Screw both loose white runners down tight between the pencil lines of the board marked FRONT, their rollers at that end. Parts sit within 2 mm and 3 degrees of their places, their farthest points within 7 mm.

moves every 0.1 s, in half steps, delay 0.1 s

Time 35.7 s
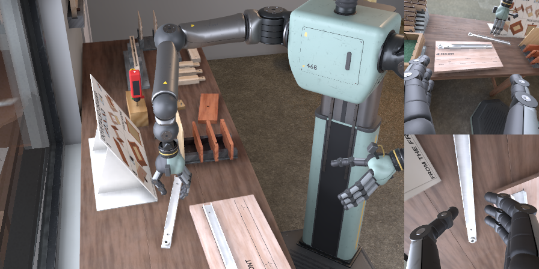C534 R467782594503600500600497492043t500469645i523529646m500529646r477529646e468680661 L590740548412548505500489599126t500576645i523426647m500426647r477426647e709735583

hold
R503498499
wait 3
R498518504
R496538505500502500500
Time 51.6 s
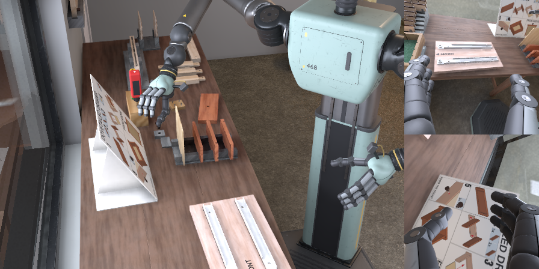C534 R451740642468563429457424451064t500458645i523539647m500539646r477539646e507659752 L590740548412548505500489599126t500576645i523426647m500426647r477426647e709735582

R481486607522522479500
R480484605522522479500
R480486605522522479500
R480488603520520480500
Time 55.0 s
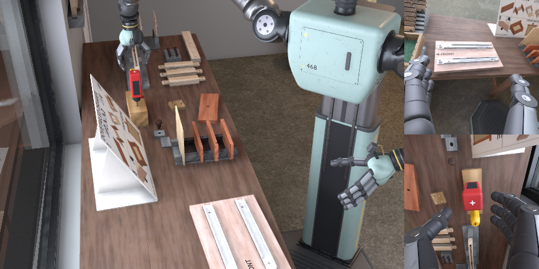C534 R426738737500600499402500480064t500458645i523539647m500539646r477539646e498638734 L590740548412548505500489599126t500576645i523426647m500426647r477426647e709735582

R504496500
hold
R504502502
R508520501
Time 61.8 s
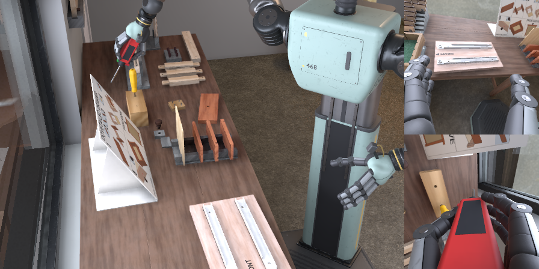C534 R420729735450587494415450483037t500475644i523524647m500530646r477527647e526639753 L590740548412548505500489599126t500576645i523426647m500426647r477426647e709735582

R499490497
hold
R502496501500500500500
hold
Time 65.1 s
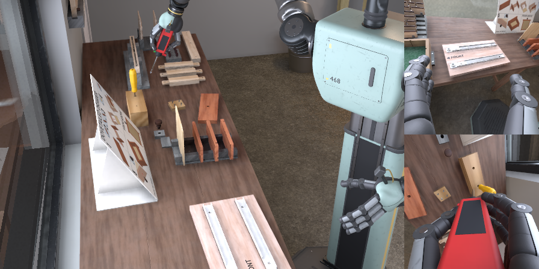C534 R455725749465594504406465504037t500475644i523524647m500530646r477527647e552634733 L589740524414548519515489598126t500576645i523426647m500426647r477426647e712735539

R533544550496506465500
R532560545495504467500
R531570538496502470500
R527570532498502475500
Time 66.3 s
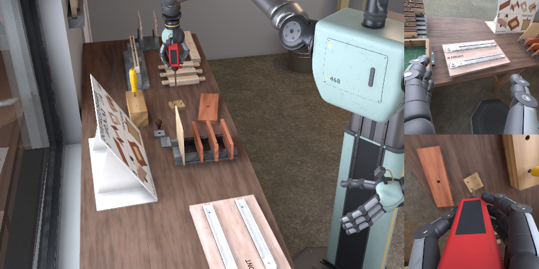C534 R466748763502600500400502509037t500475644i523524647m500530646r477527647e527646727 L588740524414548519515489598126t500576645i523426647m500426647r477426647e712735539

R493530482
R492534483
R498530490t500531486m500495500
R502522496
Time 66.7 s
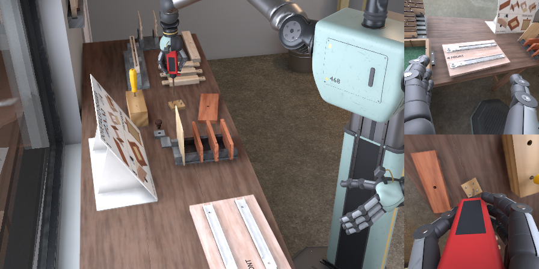C534 R463756759502600500400502509037t500475644i523524647m500530646r477527647e526650727 L588740524414548519515489598126t500576645i523426647m500426647r477426647e712735539

R504508500501500503500
hold
hold
hold
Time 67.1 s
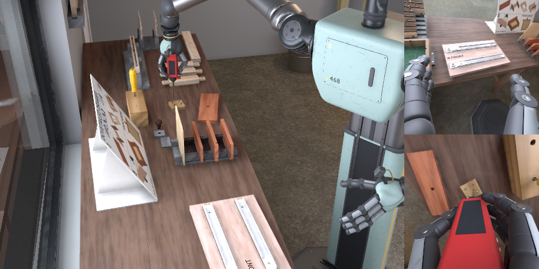C534 R464758759501600501400501509037t500475644i523524647m500530646r477527647e526651728 L589740524414548519515489598126t500576645i523426647m500426647r477426647e712735539

R503504497
R504512495
R503516493
R502512495
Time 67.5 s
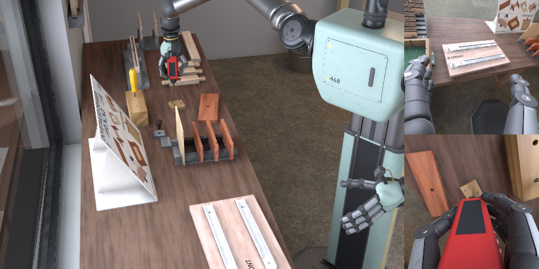C534 R464760759501600501400501509037t500475644i523524647m500530646r477527647e526652728 L588740524414548519515489598126t500576645i523426647m500426647r477426647e712735539

R504508495
R505506498
R504506500
R502504501
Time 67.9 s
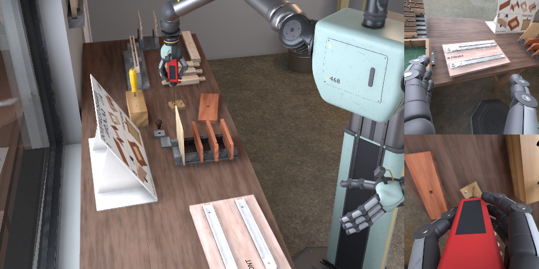C534 R464763758501600501400501509037t500475644i523524647m500530646r477527647e525654729 L588740524414548519515489598126t500576645i523426647m500426647r477426647e712735539

R502502501
R503504499
R503504499
R504506500
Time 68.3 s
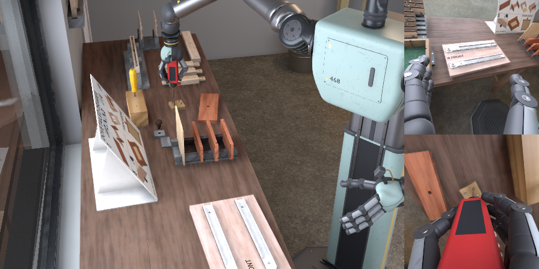C534 R464765758501600501400501509037t500475644i523524647m500530646r477527647e525655729 L589740524414548519515489598126t500576645i523426647m500426647r477426647e712735539

hold
hold
R503506499
hold
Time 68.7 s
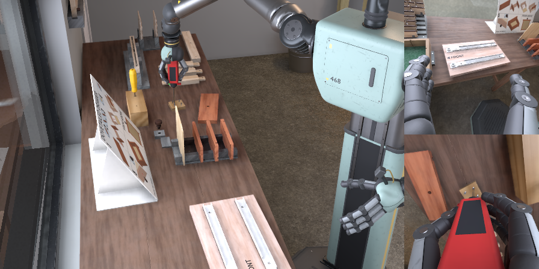C534 R464765758501600501400501509037t500475644i523524647m500530646r477528647e525655729 L589740524414548519515489598126t500576645i523426647m500426647r477426647e712735539

hold
hold
hold
hold
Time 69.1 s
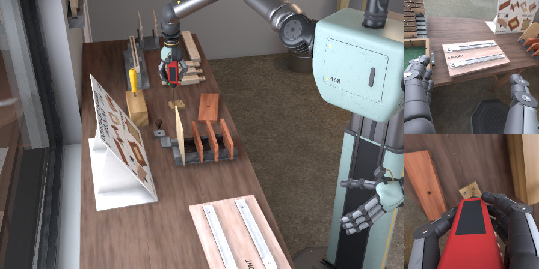C534 R464765758501600501400501509037t500475644i523524647m500530646r477528647e525655729 L589740524414548519515489598126t500576645i523426647m500426647r477426647e712735539

R503496499
R503488499
R503478499
R504470500
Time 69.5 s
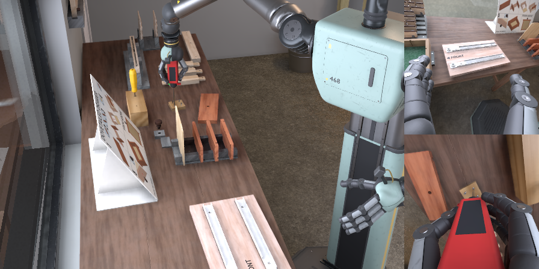C534 R464764758501600501400501509037t500475644i523524647m500530646r477528647e525655729 L588740524414548519515489598126t500576645i523426647m500426647r477426647e712735539

R504468500
R504468500
R503470499
R503474499
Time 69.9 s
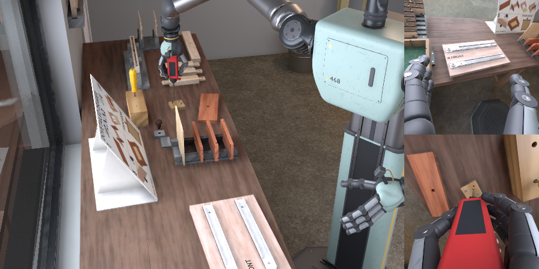C534 R464758758501600501400501509037t500475644i523524647m500530646r477528647e526652729 L589740524414548519515489598126t500576645i523426647m500426647r477426647e712735539

R503482499
hold
hold
hold
R503476499
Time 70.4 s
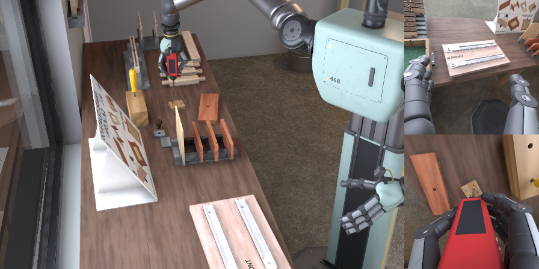C534 R464756758501600501400501509037t500475644i523524647m500530646r477528647e527650728 L588740524414548519515489598126t500576645i523426647m500426647r477426647e712735539

R503454493499500502500i500478492r500479493
R501446463498496510500e534456502
R500450430494492517500
R500458408491490525500
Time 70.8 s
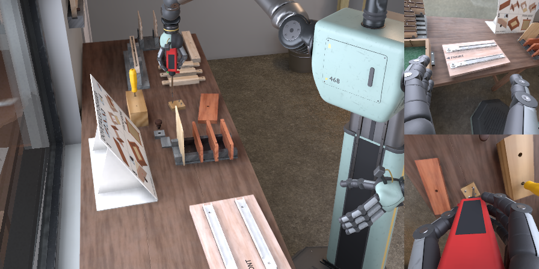C534 R463748753497600499400497507037t500475644i523524647m500530646r477527646e530645728 L588740524414548519515489598126t500576645i523426647m500426647r477426647e712735539

R497466398490490526500
R496470395490490526500
R495472393490488528500
R497472394490488528500
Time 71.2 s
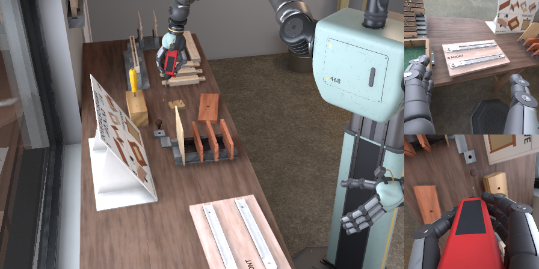C534 R461742731478597492403478500037t500475644i523524647m500530646r477527646e545640733 L589740524414548519515489598126t500576645i523426647m500426647r477426647e712735539

R497470394490488528500
R497470394490490528500
R497472394490490528500
R497474394490488526500
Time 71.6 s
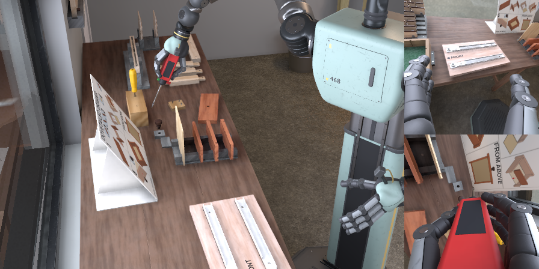C534 R459736707459589483410457495037t500475644i523524647m500530646r477527646e556642738 L589740524414548519515489598126t500576645i523426647m500426647r477426647e712735539

R499474394490488526500
R501476395490488522500
R504478392491486520500
R509482392493484516500
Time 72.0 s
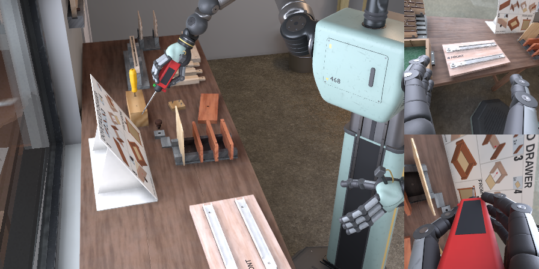C534 R458731684445579473420441490037t500475644i523524647m500530646r477527646e558646740 L589740524414548519515489598126t500576645i523426647m500426647r477426647e712735539

R514486395495484511500
R520490395495484506500
R525494395495482502500
R529496397497482497500
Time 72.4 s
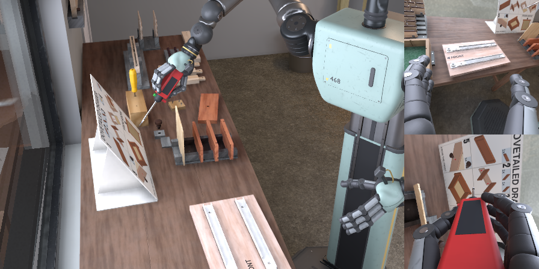C534 R461729660443574463426435484037t500475644i523524647m500530646r477527646e551649740 L589740524414548519515489598126t500576645i523426647m500426647r477426647e712735539

R533500396501482494500
R536500395501480494500
R537502398500480491500
R537502398500480491500
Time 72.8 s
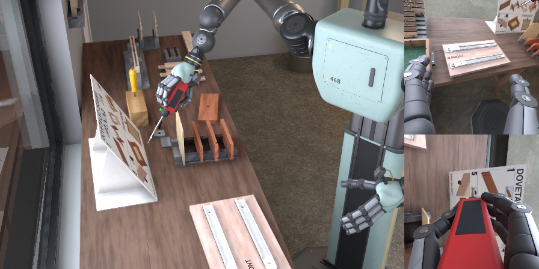C534 R467729637452576456426438473037t500475644i523524647m500530646r477527646e536654735 L588740524414548519515489598126t500576645i523426647m500426647r477426647e712735539

R536500400500480491500
R536500400501482492500
R535500397501482492500
R532502398500482491500
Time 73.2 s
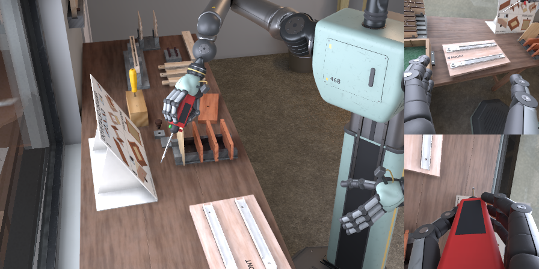C534 R475730615464579450427443462037t500475644i523524647m500530646r477527646e517665725 L589740524414548519515489598126t500576645i523426647m500426647r477426647e712735539

R536500395500480491500
R537500398501480492500e427588389
R539502399503480493500t500530486m500494498e438566383
R545504400506482492500e446536380
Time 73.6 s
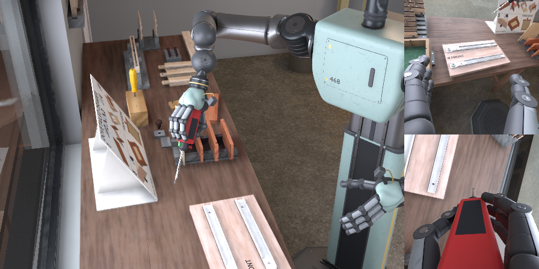C534 R482731592477581446430448451037t500475644i523524647m500530646r477527646e499686705 L588740524414548519515489598126t500576645i523426647m500426647r477426647e712735539

R553508401508482492500e455506375
R560510404511482494500e462484374
R563510412516484494500e472472371
R570514417520484496500e481458365
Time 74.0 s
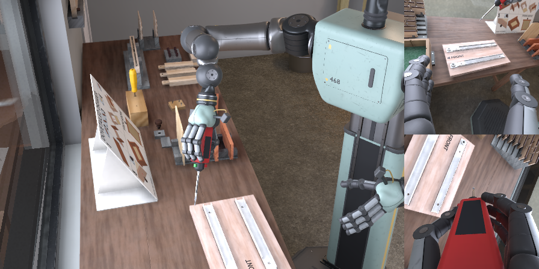C534 R493734570489586451434456438037t500475644i523524647m500530646r477527646e489689679 L589740524414548519515489598126t500576645i523426647m500426647r477426647e712735539

R574518422523484497500e492444361
R580520424528484497500e505436356
R583518427528486497500e524432353
R586522429529486498500e539430353
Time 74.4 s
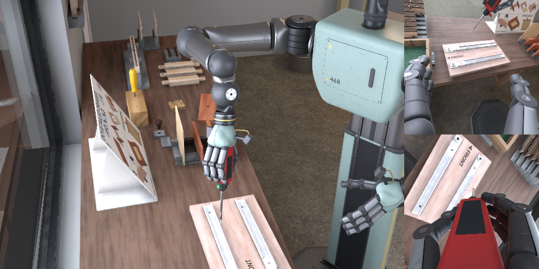C534 R509739553496594467441471424037t500475644i523524647m500530646r477527646e487678649 L589740524414548519515489598126t500576645i523426647m500426647r477426647e712735539

R586522431529486500500e558430355
R586522431529486500500e581428352
R583522432529486498500e597440361
R579526435528486497500e611454370
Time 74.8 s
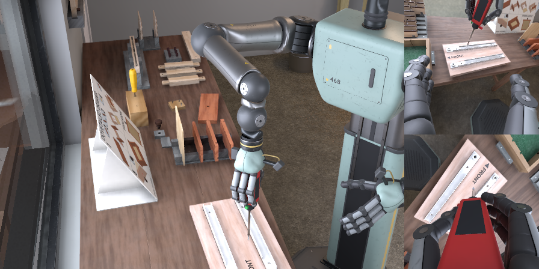C534 R524744540499599485448487416037t500475644i523524647m500530646r477527646e499663618 L589741524414548519515489598126t500576645i523426647m500426647r477426647e712735540

R571532444522488499500e611478389
R542536469513492499500e569506434
R515536491e526520472
R498522505
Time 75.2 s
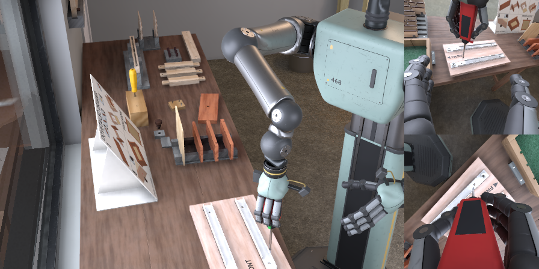C534 R539752528500600503455503411037t500475644i523524647m500530646r477527646e520657595 L589741523414547519515488598126t500576645i523426647m500426647r477426647e712735539

R498506505
hold
hold
hold
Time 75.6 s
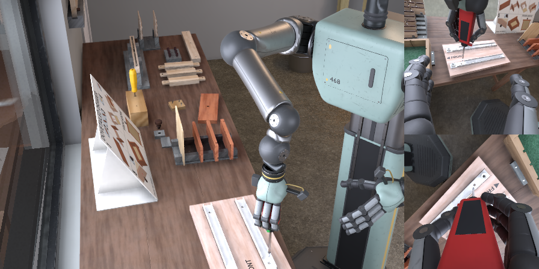C534 R538755528501600502455502411037t500475644i523524647m500530646r477527646e520659594 L589740524414548519515489598126t500576645i523426647m500426647r477426647e712735539

R500496504
R498500504
R498506504
R499510502
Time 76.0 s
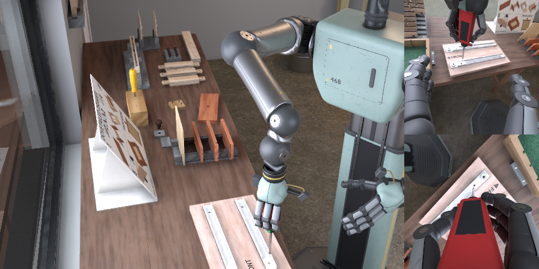C534 R538755528501600502455502411037t500475644i523524647m500530646r477527646e520659594 L589740524414548519515489598126t500576645i523426647m500426647r477426647e712735539

R500512500
R500510500
R502510501
R501508503
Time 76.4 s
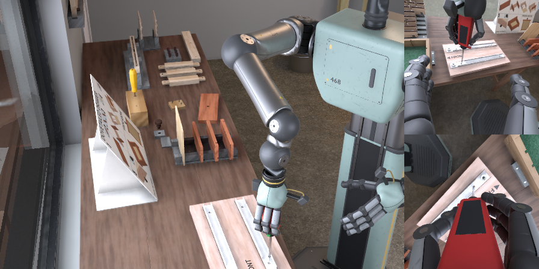C534 R538758527501600502455502411037t500475644i523524647m500530646r477527646e520662594 L589741523414547519515489598126t500576645i523426647m500426647r477426647e712735539

hold
hold
hold
hold
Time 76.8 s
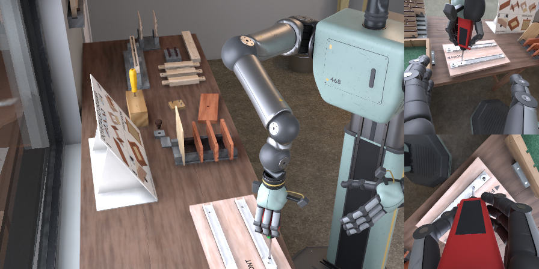C534 R538760527500600502455502411037t500475644i523524647m500530646r477527646e520663593 L589741523414548519515489598126t500576645i523426647m500426647r477426647e712735539

hold
R498496504
R498496505
hold
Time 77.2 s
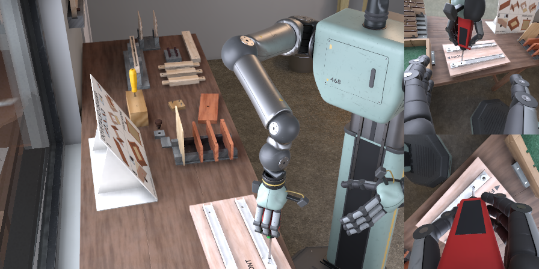C534 R538760527501600502455502411037t500475644i523524647m500530646r477527646e520663593 L589741523414548519515489598126t500576645i523426647m500426647r477426647e712735539

hold
hold
R502498501
R503502499m500495500
R504504502
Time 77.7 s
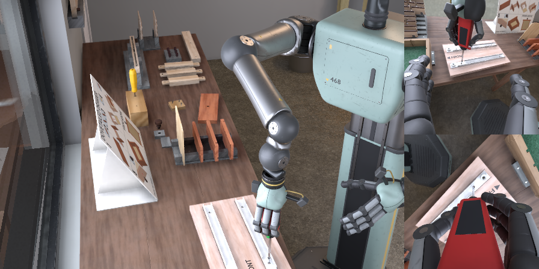C534 R538760527500600502455502411037t500475644i523524647m500530646r477527646e520663593 L589740524414548519515489598126t500576645i523426647m500426647r477426647e712735539

R501504503
R500504504
R500504504
hold
